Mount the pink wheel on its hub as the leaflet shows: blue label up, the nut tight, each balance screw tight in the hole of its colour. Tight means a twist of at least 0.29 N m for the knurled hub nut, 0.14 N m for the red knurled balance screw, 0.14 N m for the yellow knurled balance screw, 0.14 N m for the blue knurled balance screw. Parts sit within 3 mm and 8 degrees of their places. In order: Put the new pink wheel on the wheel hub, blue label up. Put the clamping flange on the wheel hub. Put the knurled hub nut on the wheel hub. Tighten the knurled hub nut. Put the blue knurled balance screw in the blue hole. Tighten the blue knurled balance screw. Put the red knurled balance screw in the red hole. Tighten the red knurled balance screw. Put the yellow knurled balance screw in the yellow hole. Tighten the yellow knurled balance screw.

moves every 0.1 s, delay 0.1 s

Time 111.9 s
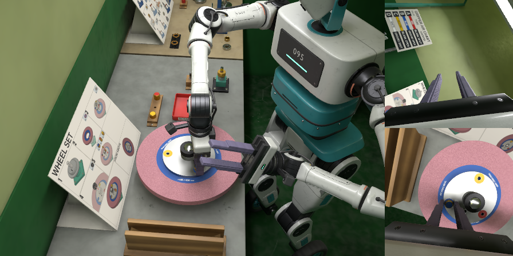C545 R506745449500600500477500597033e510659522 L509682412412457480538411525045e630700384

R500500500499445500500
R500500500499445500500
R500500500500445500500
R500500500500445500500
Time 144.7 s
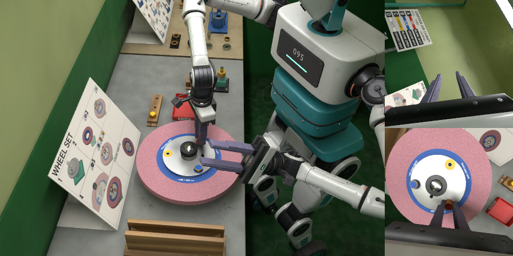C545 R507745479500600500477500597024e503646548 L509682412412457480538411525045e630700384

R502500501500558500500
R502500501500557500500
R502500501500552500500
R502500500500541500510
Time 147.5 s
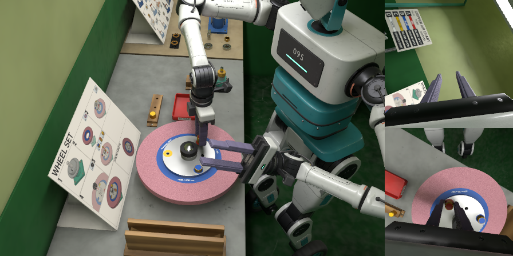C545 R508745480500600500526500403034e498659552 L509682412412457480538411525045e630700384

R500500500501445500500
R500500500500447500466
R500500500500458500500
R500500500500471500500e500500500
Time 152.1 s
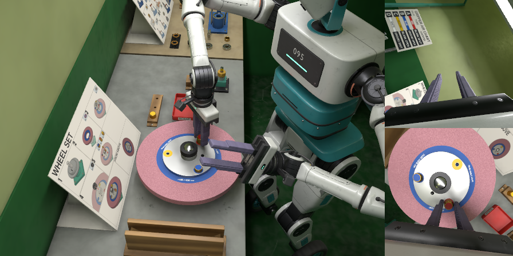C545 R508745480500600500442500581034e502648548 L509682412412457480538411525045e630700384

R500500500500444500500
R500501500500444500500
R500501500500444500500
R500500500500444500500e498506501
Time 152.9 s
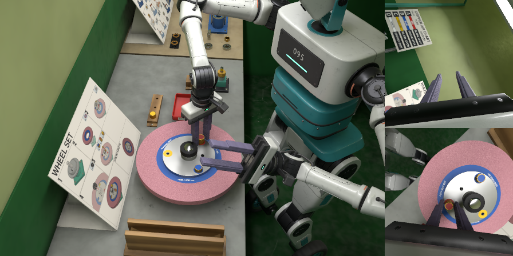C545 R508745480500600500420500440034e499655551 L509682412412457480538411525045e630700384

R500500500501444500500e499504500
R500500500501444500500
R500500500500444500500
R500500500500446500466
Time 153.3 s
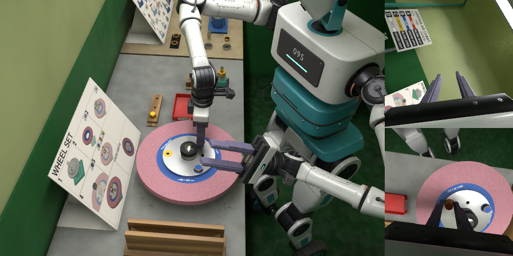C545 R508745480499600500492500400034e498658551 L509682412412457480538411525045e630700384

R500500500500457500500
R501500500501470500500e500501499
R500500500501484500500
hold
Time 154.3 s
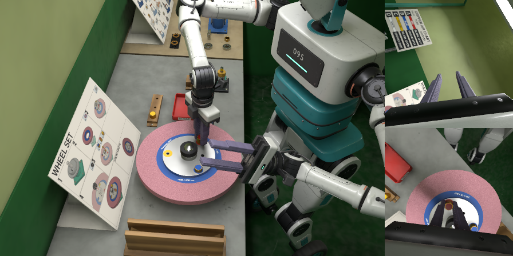C545 R508745480500600500548500413024e498660552 L509682412412457480538411525045e630700384

R500500501500555500500
R500500501500558500500
R500500501500558500500
R500500501500558500500e502491498
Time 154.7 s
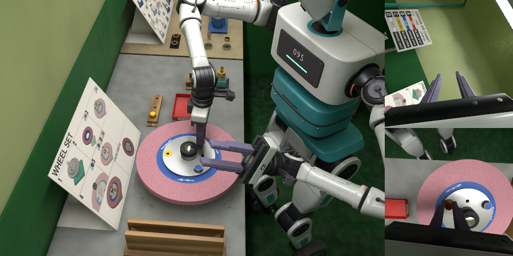C545 R508745480500600500482500402024e498657551 L509682411412457480538411525045e630701384

R500500501500558500500
R500500501500558500500
R500500501500558500500
R500500501500558501500e504489497
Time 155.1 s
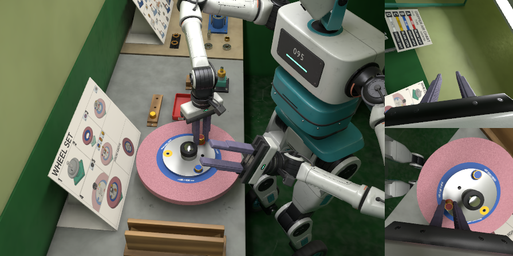C545 R508745479500600500408500460024e499654550 L509682411412457480538411525045e630700384

R500500502500558501500
R500500502500558501500
R501500502500558501500
R501500501500558501500e505488496
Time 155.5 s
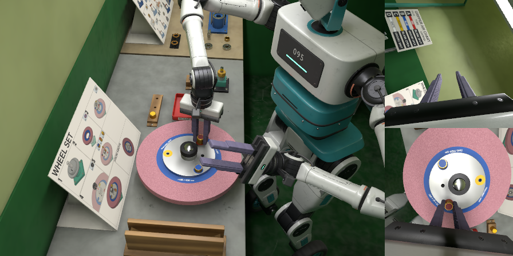C545 R508745479500600500406500535024e501651549 L509682411412457480538411525045e630700384

R501500501500558501500
R501500501500558501500
R501500501500556501500
R501500501500545501500
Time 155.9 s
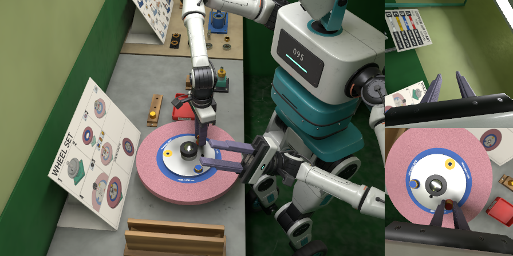C545 R507745480500600500477500597024e502646548 L509682412412457480538411525045e630700384

R501500501500532500500e505490496
R501500501500517500500
hold
hold
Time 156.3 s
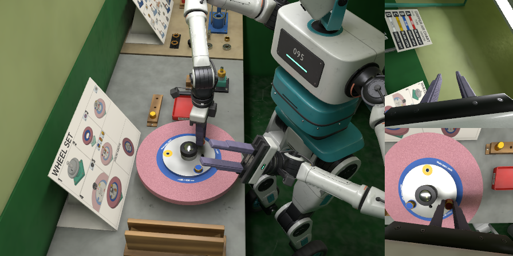C545 R508745480500600500524500597024e504643546 L509682412412457480538411525045e630700384

hold
R500500501500501500515
hold
hold
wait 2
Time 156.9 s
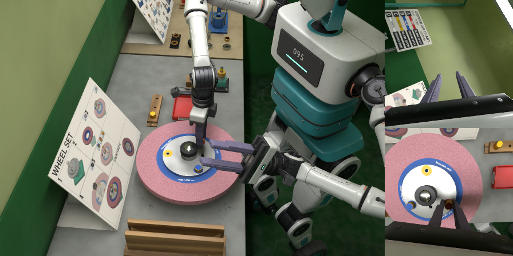C545 R508745480500600500526500597038e504643546 L509682412412457480538411525045e630700384

hold
R500497500
R500485503500496500500
R500472509500489500500
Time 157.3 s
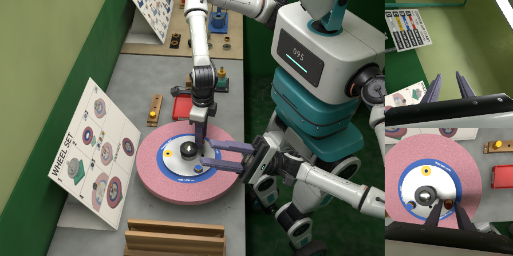C545 R508745480500600500526500596039e504643546 L509682412412457480538411525045e630700384

R494470523500477500500
R486475536501465500505
R475488544501459500500
R468501546501457500500
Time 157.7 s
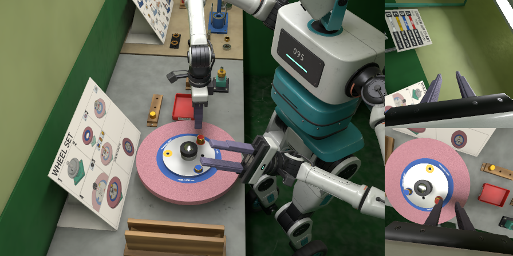C545 R504732491499600500486500599039e504639559 L509682412412457480538411525045e630700384

R463512544501456499500
R461518541501455500500
R461522539501455500500e499521531
R461524537501455500500e500520525
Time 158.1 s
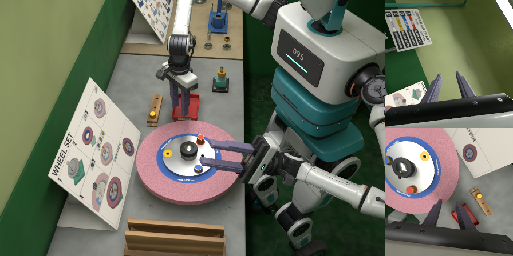C545 R487738510500600500428500569044e502648579 L509682412412457480538411525045e630700384

R461527535500455500500e500521521
R461529534500456501500e500521517
R464529531500459501500e499520511
R469529526500463501500e498519506
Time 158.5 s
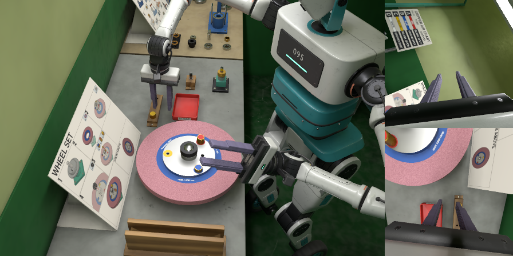C545 R471750526500600500401500510044e502657589 L509682412412457480538411525045e630700384

R477527518501471501500e498516502
R486524510501481501500e497512497
R494514504500490500500e498506497
hold
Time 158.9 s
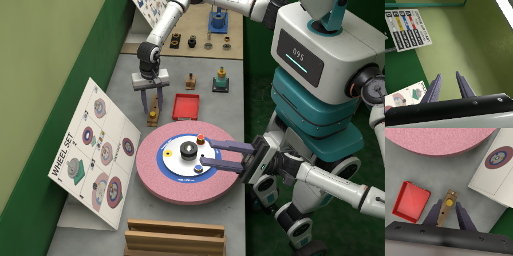C545 R462761533500600501404500473044e501664590 L509682412412457480538411525045e630700384

hold
hold
R500507500
R500515500
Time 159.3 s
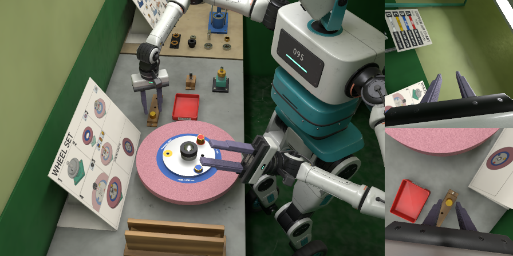C545 R462761533500600500404500472044e501665590 L509682412412457480538411525045e630700384

R500516500
R499512500
R500507500
hold
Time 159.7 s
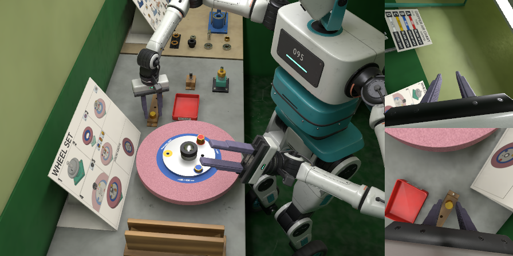C545 R462767533500600500404500472044e500667589 L509682412412457480538411525045e630700384

hold
R500500500500500501460
R500500500500500501460
R500500500500500500460
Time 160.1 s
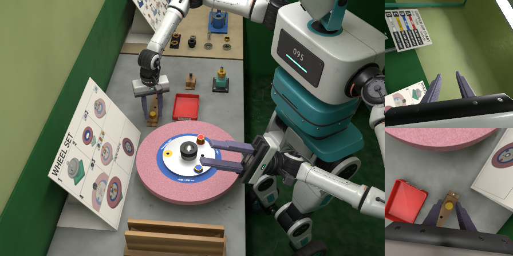C545 R462768533499600500404499472042e500667589 L509682412412457480538411525045e630700384

R500500500500500500469
hold
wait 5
R501489498500496499500
R502478494500490499500
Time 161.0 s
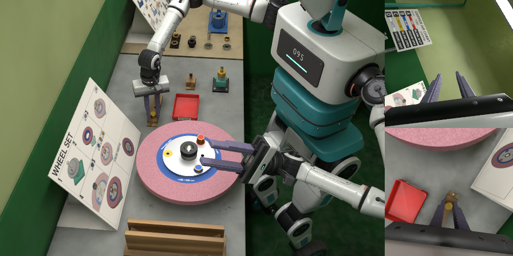C545 R462768533499600500404499472024e500667589 L509682412412457480538411525045e630700384

R505469485500480500500
R507465476500470500500
R509463465500460500500e497484482
R511463458501455500500e496483474
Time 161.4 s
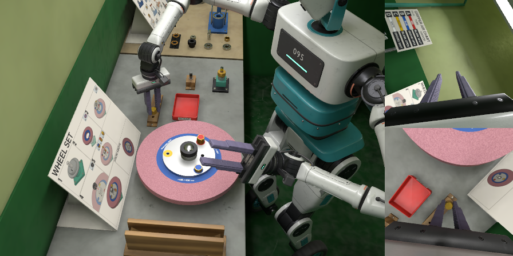C545 R464756527500600500416500446024e500663588 L509682412412457480538411525045e630700384

R513465453501453500500e495486467
R514468449500451499500e496489464
R515473446500451500500
R516478443500451500500
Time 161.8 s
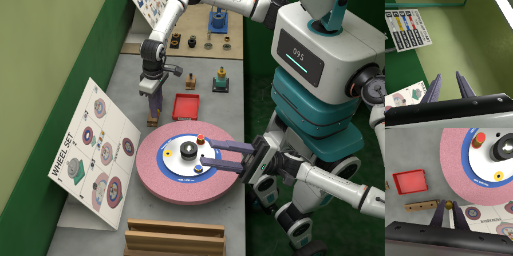C545 R468742510500600500463500407024e498657574 L509682412412457480538411525045e630700384

R516486442500451500500
R516495442500452500500
R515505447500455500500
R513512454499461500500
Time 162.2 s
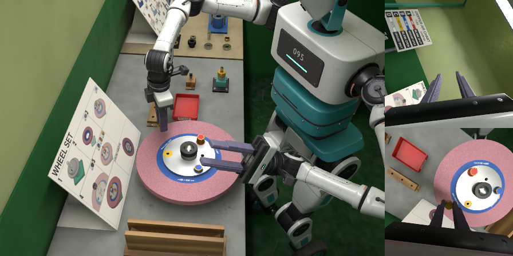C545 R476734482500600501544501410024e498657552 L509682412412457480538411525045e630700384

R509517467499471501500
R504518480499481501500e505508481
R501511491499490500500e502505490
R500504498e500502499
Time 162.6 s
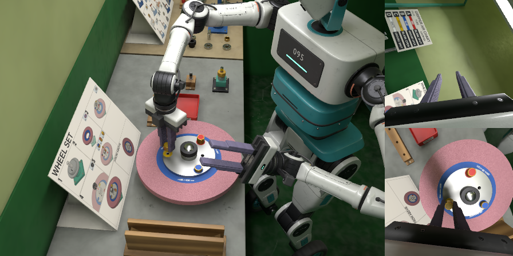C545 R480740467500600501577501437024e501663538 L509682412412457480538411525045e630700384

hold
hold
R500501500
R500504501
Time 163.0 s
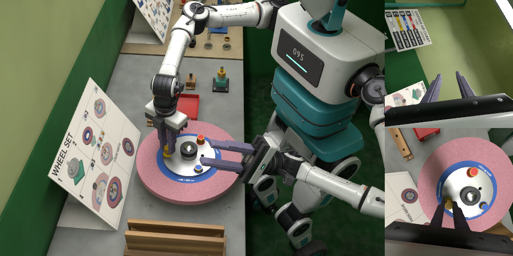C545 R481742466500600500581500441024e501663538 L509682412412457480538411525045e630700384

R501505501
R500504500
R500503500
R500503500
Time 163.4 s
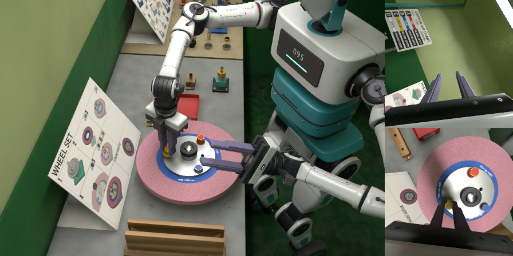C545 R481744466500600500581500441024e501664538 L509682412412457480538411525045e630700384

R500503499
R500502499
hold
hold
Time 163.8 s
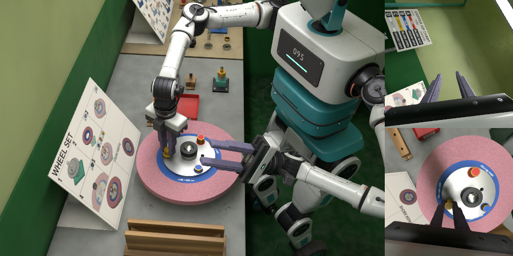C545 R481745466500600500581500441024e501664538 L509682412412457480538411525045e630700384

R500503499500518500500
R500503499500537500500
R500503499500549500500
R500503500500555500500
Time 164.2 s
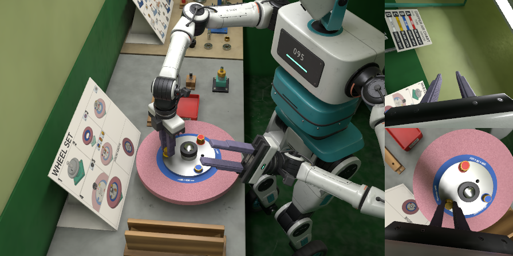C545 R481745466500600500562500422024e501664537 L509682412412457480538411525045e630700384

R500503500500558500500
R500503500500558500500e502493497
R500503500500558500500
R500503500500558500500
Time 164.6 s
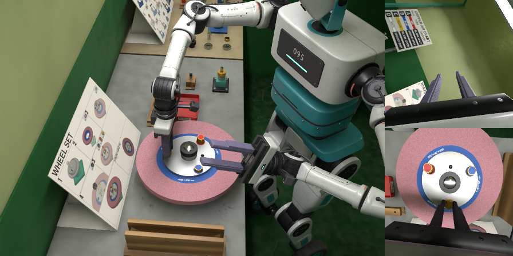C545 R481745466500600500473500404024e501662537 L509682412412457480538411525045e630700384

R500503501500559500500
R500503501500559500500
R500503501500558501500
R501503501500558501500e503491498
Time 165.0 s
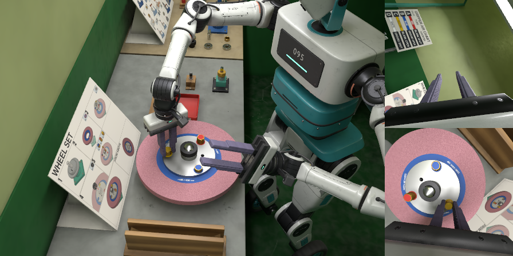C545 R481745466500600500409500459024e502660536 L509682412412457480538411525045e630700384

R501503502500558500500
R501503502500558500500
R501503502500559500500
R502503502500559500500
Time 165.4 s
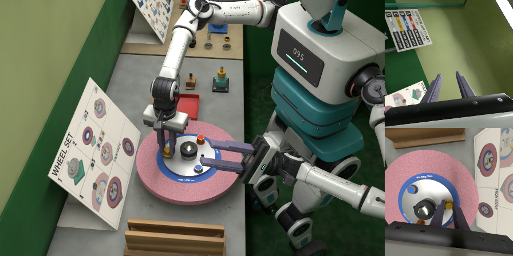C545 R480745466500600500410500543024e503657535 L509682412412457480538411525045e630700384

R502503502500558500500
R502503501500558500500e505491495
R502503501500558500500e503495497
R502503501500558500500
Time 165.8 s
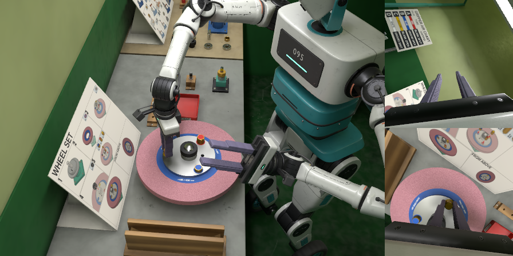C545 R480745466500600500464500593024e505654533 L509682412412457480538411525045e630700384

R503503501500558500500e500499500
R503503500500558500500e499502501
R503503500499558500500
R502503500499558500500e499502501
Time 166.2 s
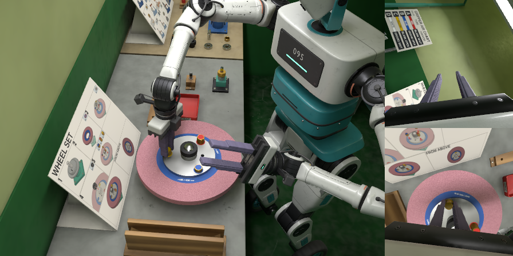C545 R480745466499600500557500582024e505653533 L509682412412457480538411525045e630700384

R502503500499553500500
R502503499499541500510
R502503499500511499500
R502503499500480499500
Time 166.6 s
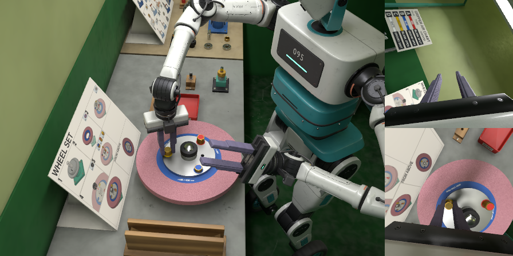C545 R480745466499600501596500529028e505653533 L509682412412457480538411525045e630700384

R500501500500459500500
R500500501499449500500
R500500500500446500500
R499500500500445500500
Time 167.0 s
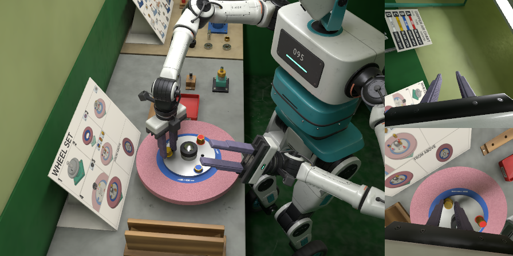C545 R481746466500600500560500580034e504655534 L509682412412457480538411525045e630700384

R499500500500445500500
R500500500500445500500
R500500500500445500500
R500500500500445500500
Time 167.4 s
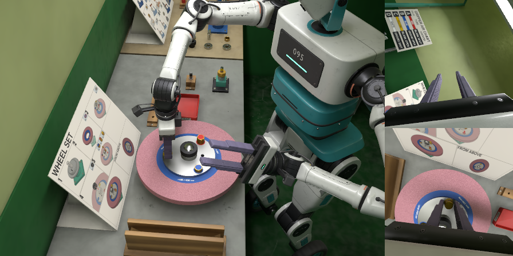C545 R481745466500600500481500598034e503659535 L509682412412457480538411525045e630700384

R500500500500445500500
R500500500500445500500
R500500500500445500500e499502501
R500500500500445500500
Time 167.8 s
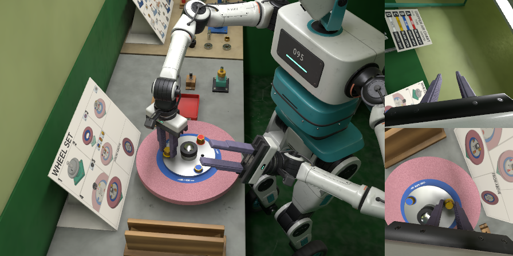C545 R481745466500600500421500561034e502662537 L509682412412457480538411525045e630700384

R500500500500445500500
R500501500501445500500
R500500500501445500500
R500500500500445500500
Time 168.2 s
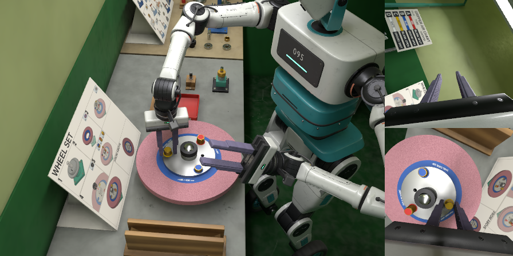C545 R481745466499600500404500472034e501663537 L509682412412457480538411525045e630700384

R500500500500445500500
R500500500501445500500
R500500500501445500500
R500500500500445499500e500500501
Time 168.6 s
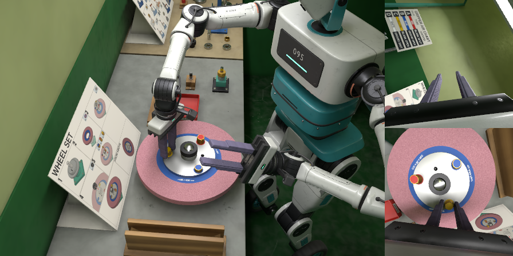C545 R481745466499600500456500410034e501665538 L509682412412457480538411525045e630700384

R500500500500445499500
R500499500500445500500
R500500500501445500500
R500500500501447500466
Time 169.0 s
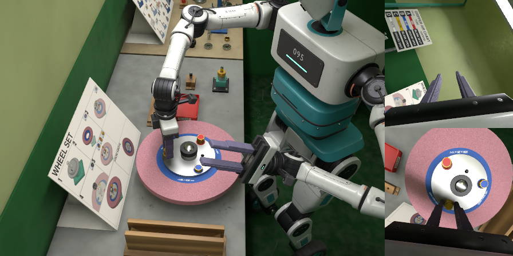C545 R481745466500600500526500404034e500666538 L509682412412457480538411525045e630700384

R500500500500458500500
R500500500500471500500
R500500500500485500500
R500500499500495500500
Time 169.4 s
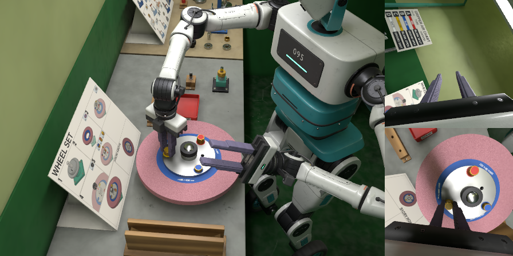C545 R481745466500600500578500438024e500668538 L509682412412457480538411525045e630700384

hold
hold
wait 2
R501500499500518500500
R501500499500537500500
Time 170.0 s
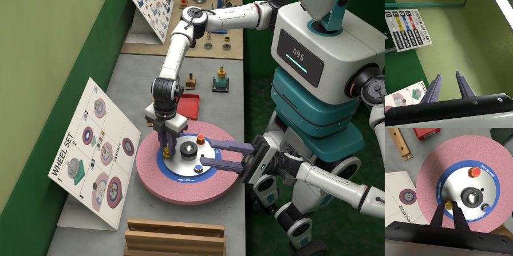C545 R481745466500600500579500439024e500668538 L509682412412457480538411525045e630700384

R500501499500549500500
R500501500500555501500
R500501500500557501500e501494499
R500501500500558500500
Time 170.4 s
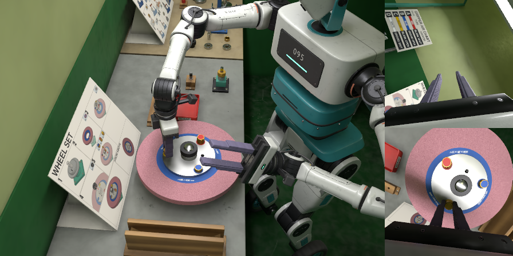C545 R481745466500600500516500401024e500667538 L509682412412457480538411525045e630700384

R500501500499558500500
R500501500500558501500
R500501501500558500500
R500501501499558500500e501492501
